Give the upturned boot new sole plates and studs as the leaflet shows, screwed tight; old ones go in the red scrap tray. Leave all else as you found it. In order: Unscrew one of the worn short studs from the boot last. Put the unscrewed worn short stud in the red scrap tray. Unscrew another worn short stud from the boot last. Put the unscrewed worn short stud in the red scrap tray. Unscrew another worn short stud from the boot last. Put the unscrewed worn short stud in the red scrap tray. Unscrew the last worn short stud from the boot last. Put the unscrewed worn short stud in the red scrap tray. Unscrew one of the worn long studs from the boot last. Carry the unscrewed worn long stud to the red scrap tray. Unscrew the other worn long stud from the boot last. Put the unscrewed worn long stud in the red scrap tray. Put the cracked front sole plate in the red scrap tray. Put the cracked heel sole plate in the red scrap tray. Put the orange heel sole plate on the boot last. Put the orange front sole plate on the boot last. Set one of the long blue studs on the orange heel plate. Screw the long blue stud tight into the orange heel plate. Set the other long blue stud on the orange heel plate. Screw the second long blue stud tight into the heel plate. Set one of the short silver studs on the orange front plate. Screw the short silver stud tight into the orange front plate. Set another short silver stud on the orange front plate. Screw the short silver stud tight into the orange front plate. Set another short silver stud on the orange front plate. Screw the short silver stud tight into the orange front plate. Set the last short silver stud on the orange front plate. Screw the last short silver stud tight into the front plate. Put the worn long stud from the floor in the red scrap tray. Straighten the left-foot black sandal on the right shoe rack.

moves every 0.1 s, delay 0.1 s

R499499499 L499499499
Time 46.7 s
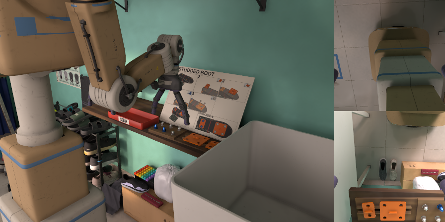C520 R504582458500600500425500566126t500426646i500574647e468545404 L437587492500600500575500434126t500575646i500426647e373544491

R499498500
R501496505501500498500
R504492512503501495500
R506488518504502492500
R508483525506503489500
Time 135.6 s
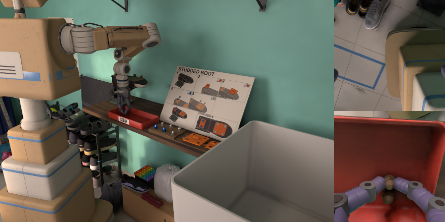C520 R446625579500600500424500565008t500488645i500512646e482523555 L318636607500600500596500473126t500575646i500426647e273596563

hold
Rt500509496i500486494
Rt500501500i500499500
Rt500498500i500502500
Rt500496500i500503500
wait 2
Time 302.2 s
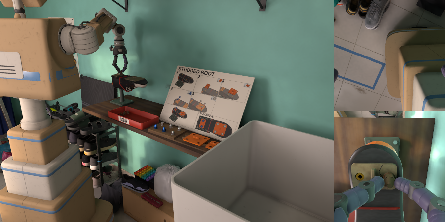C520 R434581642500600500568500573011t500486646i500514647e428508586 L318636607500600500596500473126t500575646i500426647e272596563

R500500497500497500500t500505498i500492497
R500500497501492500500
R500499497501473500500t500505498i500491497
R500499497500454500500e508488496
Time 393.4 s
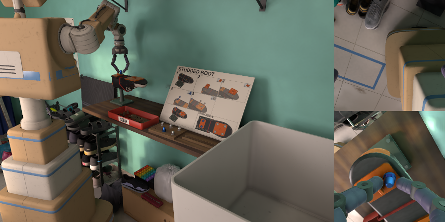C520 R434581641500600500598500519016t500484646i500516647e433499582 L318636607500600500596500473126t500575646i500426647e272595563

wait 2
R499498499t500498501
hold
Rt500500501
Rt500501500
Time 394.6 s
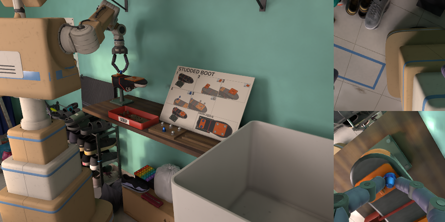C520 R434581642500600500598500518011t500487646i500514647e432499583 L318636607500600500596500473126t500575646i500426647e272595563

R500500498500504500500
R500499498500516500500t500506498
R500499498500537500500
R500499498500552500500i500491497e494516506
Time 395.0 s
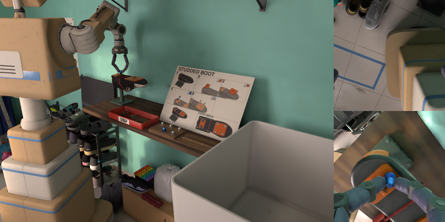C520 R434581642500600500600500500008t500488646i500513646e432500583 L318636607500600500596500473126t500575646i500426647e272595563

R500499498500556499500t500506497i500490496
R500500498500557499500t500507497i500489496
R500500498500557500500t500508496i500488495e496508503
R500499497500558500500t500508497i500486495e498503501
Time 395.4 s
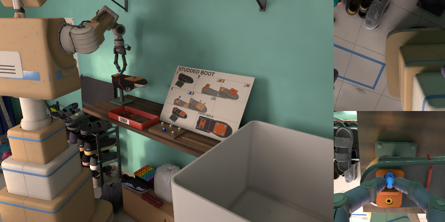C520 R434581642500600500567500426008t500488646i500512646e430505585 L318636607500600500596500473126t500575646i500426647e272595563

R501499497500556500500t500509496i500485494e498501500
R500499497500557500500e498503501
R500499497500557500500t500511495i500484493e498503501
R500500497500558500500t500512494i500483492e497504501
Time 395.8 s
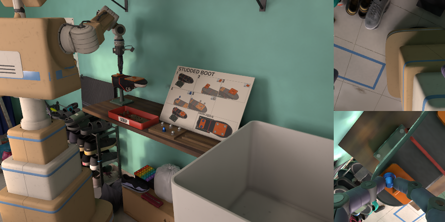C520 R434581642500600500500500400007t500488646i500512646e430506585 L318636607500600500596500473126t500575646i500426647e272595563

R500499497500558500500t500513494i500481491e496502500
R500499497500557500500e499502501
R500499497500557500500t500515493i500479490e499502501
R500499497500558500500e498502501
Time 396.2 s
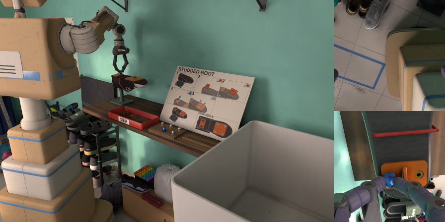C520 R434581642500600500419500442006t500488645i500511646e430506585 L318636607500600500596500473126t500575646i500426647e272595563

R500499497500557500500t500516493i500478489e497503501
R500500497500557500500e498501500
R500499497500557500500e499500500
R500499497500558500500e499500500
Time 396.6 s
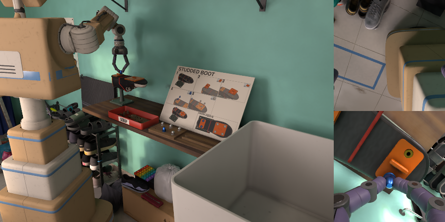C520 R434581642500600500402500522006t500489645i500511646e430506585 L318636607500600500596500473126t500575646i500426647e272595563

R500500497500557500500e499502501
R500499497500558501500e500503501
R500499497500558501500e499504501
R500500497500559500500e498504501
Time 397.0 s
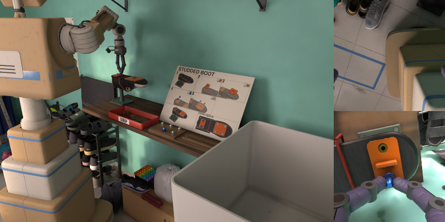C520 R434581642500600500452500588006t500489646i500511646e430505585 L318636607500600500596500473126t500575646i500426647e272595563

R499500497500557499500e498502501
R499499497500558500500e498503501
R500499498500558500500e497506503
R500500498500545500500
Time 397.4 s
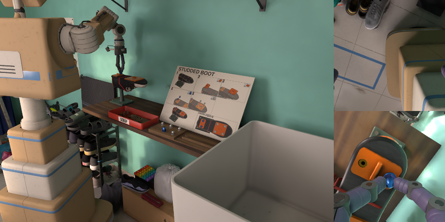C520 R434581642500600500524500597006t500489645i500512646e429506585 L318636607500600500596500473126t500575646i500426647e272595563

R500499498501521500500
R500499498501506500500
hold
Rt500513494i500481492
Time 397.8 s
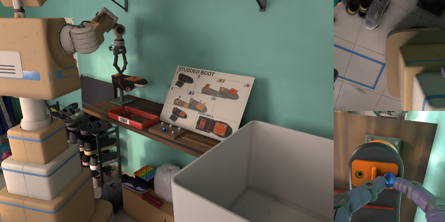C520 R434581642500600500561500580006t500489646i500511646e429507586 L318636607500600500596500473126t500575646i500426647e272595563

Rt500507497i500490496
Rt500501500i500499500
R500499498500498500500t500498500i500502500
R500499497500494500500t500496500i500504500
R500499497500481500500
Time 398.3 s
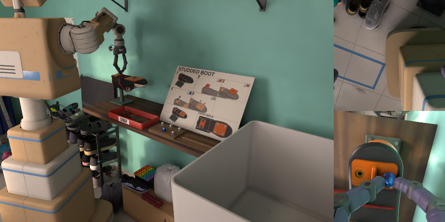C520 R434581642500600500559500581009t500487646i500513647e428507586 L318636607500600500596500473126t500575646i500426647e272595563

R500499498500462500500
R500499497500448500500
R500498497500445500500
R500498497500443500500t500499500e503495498
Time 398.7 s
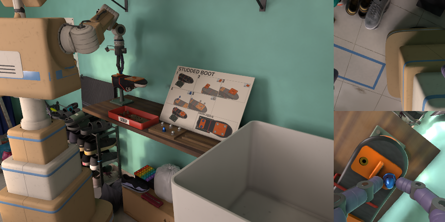C520 R434581642500600500503500600015t500484646i500516647e431504585 L318636607500600500596500473126t500575646i500426647e272595563

R500499498500443501500e500500500
R500499498500444501500e499503501
R500499498500444500500i500501500e498502501
R500499498500444500500e498502501
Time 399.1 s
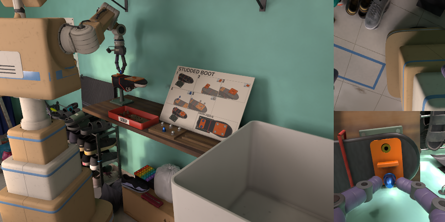C520 R434581642500600500428500570016t500483646i500516647e432502584 L318636607500600500596500473126t500575646i500426647e272595563

R500498498500442500500e499502501
R500499498501442500500e500503501
R500499498500444500500e499505502
R500499498500443500500e497504502
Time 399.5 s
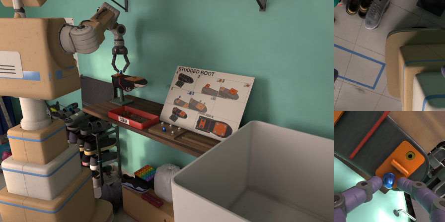C520 R434581642500600500400500502017t500483646i500517647e432502584 L318636607500600500596500473126t500575646i500426647e272595563

R500499498500442500500e497502501
R500499497500443500500e499503501
R500499497500444500500e499503501
R500499498500444500500e499502501
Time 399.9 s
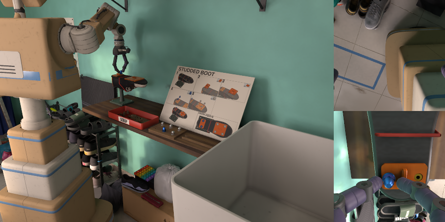C520 R434581641500600500439500420017t500483646i500517647e432502584 L318636607500600500596500473126t500575646i500426647e272595563

R500499498500442500500e499502501
R500499498500443500500e499502501
R500499498501443500500e499503501
R500498498501443500500e499503501
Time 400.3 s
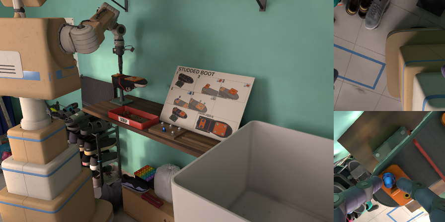C520 R434581641500600500518500402017t500483646i500517647e432502584 L318636607500600500596500473126t500575646i500426647e272595563

R501499498500442500500e499503501
R500499498500442500500e498502501
R500499498500443500500e498502501
R500499498500442500500e498502501
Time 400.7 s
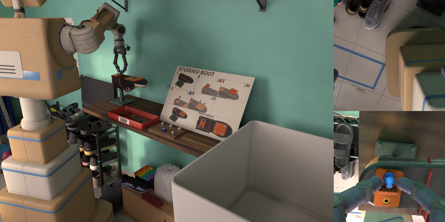C520 R434581642500600500586500449017t500483646i500517647e432502584 L318636607500600500596500473126t500575646i500426647e272595563

R500499498500442500500
R500499498500455500500
R501499497500478500500
R500499498
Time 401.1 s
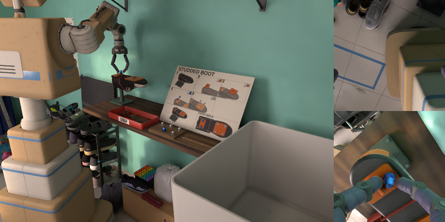C520 R434581642500600500598500518017t500483646i500517647e432500583 L318636607500600500596500473126t500575646i500426647e272595563

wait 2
Rt500504500i500495500
hold
Rt500505500i500495500
R500499498501501500500t500502499i500496498
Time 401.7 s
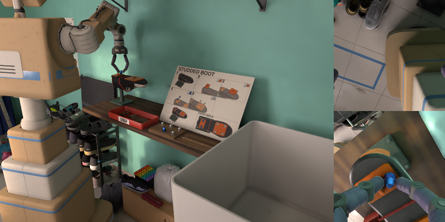C520 R434581642500600500598500519012t500486646i500515647e432499583 L318636607500600500596500473126t500575646i500426647e272595563

R500499498501503500500t500508496i500487494
R501499498500508500500t500513494i500478490
R500499498500527500500t500508496i500486494
R500499498500546500500t500505498i500493497
